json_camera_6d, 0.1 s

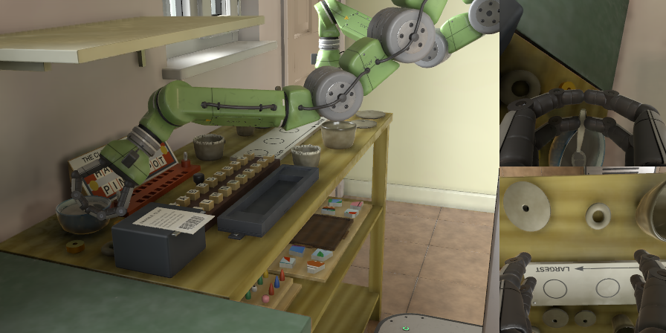R 234 -200 1729, 3 95 31, -40 30 -87, 126, tips 18 -74 147, 18 74 147, -18 74 147, -18 -74 147. L -295 81 1030, -62 77 -15, -75 -64 -17, 0, tips 18 7 130, 18 -6 130, -18 -10 130, -18 10 130. Base. Camera 453, -3 -95 -31
{"right": {"position": [0.234, -0.200, 1.729], "rotation": [0.915, 0.100, -0.390, -0.402, 0.296, -0.866], "gripper": 0.126, "thumb": [0.018, -0.074, 0.147], "index": [0.018, 0.074, 0.147], "middle": [-0.018, 0.074, 0.147], "ring": [-0.018, -0.074, 0.147]}, "left": {"position": [-0.295, 0.081, 1.030], "rotation": [0.226, -0.013, -0.974, -0.751, -0.639, -0.166], "gripper": 0.000, "thumb": [0.018, 0.007, 0.130], "index": [0.018, -0.006, 0.130], "middle": [-0.018, -0.010, 0.130], "ring": [-0.018, 0.010, 0.130]}, "base": [0.000, 0.000, 0.000]}

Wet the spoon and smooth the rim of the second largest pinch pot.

{"right": {"position": [0.234, -0.200, 1.729], "rotation": [0.915, 0.100, -0.390, -0.402, 0.296, -0.866], "gripper": 0.126, "thumb": [0.018, -0.074, 0.147], "index": [0.018, 0.074, 0.147], "middle": [-0.018, 0.074, 0.147], "ring": [-0.018, -0.074, 0.147]}, "left": {"position": [-0.295, 0.081, 1.030], "rotation": [0.226, -0.012, -0.974, -0.752, -0.638, -0.166], "gripper": 0.000, "thumb": [0.018, 0.007, 0.129], "index": [0.018, -0.005, 0.129], "middle": [-0.018, -0.008, 0.129], "ring": [-0.018, 0.007, 0.129]}, "base": [0.000, 0.000, 0.000]}
